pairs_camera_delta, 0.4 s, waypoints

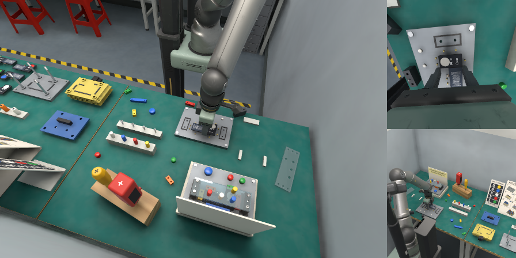R 50 -10 713, -4 56 83, -27 79 -55, 53. Base. Camera 1440, 4 -56 -83

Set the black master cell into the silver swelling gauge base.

position x=+0 y=+4 z=+7 grip=-29 | base forward=+0 left=+0 turn_left=+0.0
